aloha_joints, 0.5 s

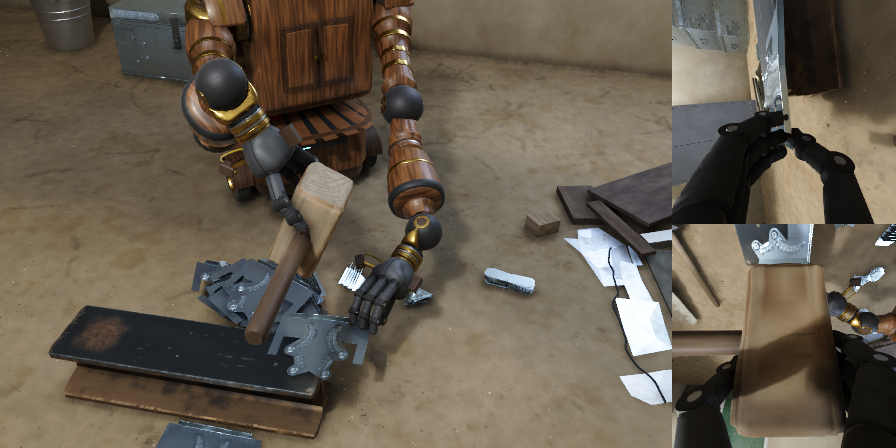R joints 67 15 64 36 -110 -138, 758 -281 436, 36 40 -84, -80 60 -5, 90, tips 0 -52 145, 23 56 147, 0 56 147, -23 56 148. L joints 55 -19 15 65 -39 -94, 768 -181 146, 46 -81 -38, -14 35 -93, 0, tips 0 12 146, 23 -4 144, 0 -3 144, -23 -2 144. Torso joints 24. Camera 1569 -591 1004, -75 33 -57, 42 91 -2
[0.961, -0.336, 0.266, 1.142, -0.673, -1.646, 0.00, 0.000, 0.012, 0.146, 0.023, -0.004, 0.144, 0.000, -0.003, 0.144, -0.023, -0.002, 0.144, 1.170, 0.260, 1.117, 0.635, -1.915, -2.405, 0.71, 0.000, -0.052, 0.145, 0.023, 0.056, 0.147, 0.000, 0.056, 0.147, -0.023, 0.056, 0.148, 0.024]

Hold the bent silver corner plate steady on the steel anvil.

[0.918, -0.334, 0.302, 1.181, -0.661, -1.650, 0.00, 0.000, -0.021, 0.126, 0.023, 0.009, 0.138, 0.000, 0.008, 0.138, -0.023, 0.009, 0.138, 1.045, 0.429, 1.199, 0.768, -1.926, -2.487, 0.60, 0.000, -0.019, 0.141, 0.023, 0.036, 0.148, 0.000, 0.036, 0.147, -0.023, 0.040, 0.148, 0.025]
